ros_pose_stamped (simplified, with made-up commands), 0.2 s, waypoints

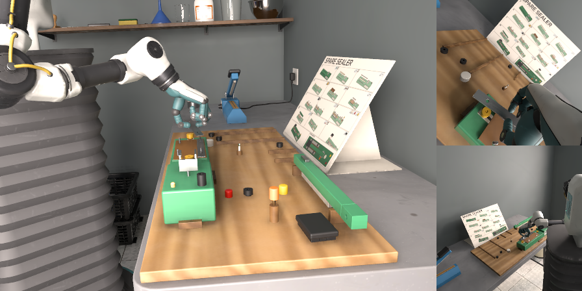R 303 -342 105, 1 0 -100, 92 -39 1, 4, tips 18 33 106, 19 60 108, 6 44 68, -10 41 61, -22 40 56. Base. Camera -207 -1109 315, 59 76 -27, 79 -62 -5
pose: {position: {x: 0.3028, y: -0.3417, z: 0.1054}, orientation: {x: 0.835, y: 0.550, z: 0.004, w: 0.001}}
gripper: {position: 0.0041}
thumb: {thumb_x: 0.0178, thumb_y: 0.0325, thumb_z: 0.1060}
index: {index_x: 0.0186, index_y: 0.0596, index_z: 0.1075}
middle: {middle_x: 0.0064, middle_y: 0.0435, middle_z: 0.0685}
ring: {ring_x: -0.0101, ring_y: 0.0413, ring_z: 0.0610}
little: {little_x: -0.0218, little_y: 0.0402, little_z: 0.0556}
base: {forward: 0.0000, left: 0.0000, turn_left: 0.000}

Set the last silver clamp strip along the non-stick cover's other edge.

pose: {position: {x: 0.2973, y: -0.3424, z: 0.1064}, orientation: {x: 0.834, y: 0.552, z: 0.001, w: 0.000}}
gripper: {position: 0.0005}
thumb: {thumb_x: 0.0181, thumb_y: 0.0343, thumb_z: 0.1042}
index: {index_x: 0.0192, index_y: 0.0560, index_z: 0.1058}
middle: {middle_x: 0.0064, middle_y: 0.0435, middle_z: 0.0689}
ring: {ring_x: -0.0102, ring_y: 0.0414, ring_z: 0.0607}
little: {little_x: -0.0214, little_y: 0.0402, little_z: 0.0556}
base: {forward: 0.0001, left: 0.0000, turn_left: 0.000}
